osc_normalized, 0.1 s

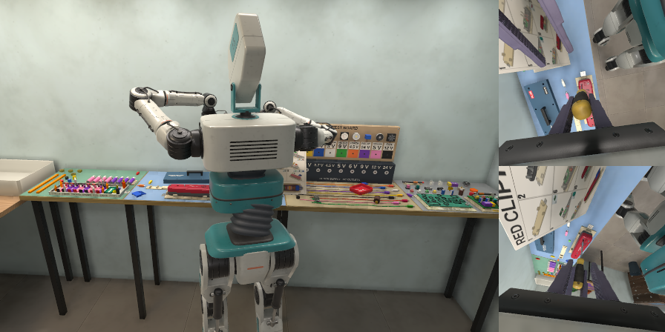R 389 -18 254, 0 68 -73, -100 0 0, 44. L 391 98 223, 0 0 -100, -95 31 0, 35. Base. Camera -1049 264 712, 91 -23 -35, -24 -97 2

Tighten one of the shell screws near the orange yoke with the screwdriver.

[0.000, 0.000, 0.000, 0.000, 0.000, 0.000, 0.32, -0.002, -0.004, 0.000, -0.011, -0.004, -0.239, 0.98, 0.000, 0.000, 0.000]
